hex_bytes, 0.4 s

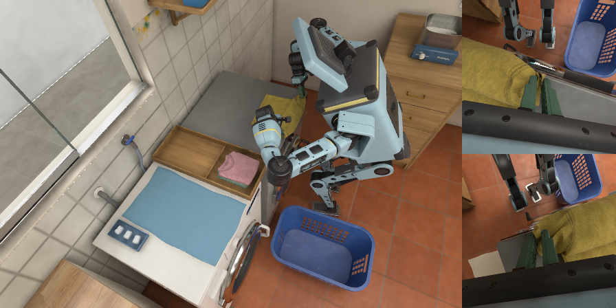R 298 1145 1183, 19 90 -38, -51 -24 -82, 10. L 152 1146 901, 42 91 8, -35 24 -90, 10. Base. Camera 2023, -8 82 57, 100 10 0

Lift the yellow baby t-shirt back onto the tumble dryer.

7FC7D27ED8058027FDB907FB8317EA80E7EC80EB54800800800
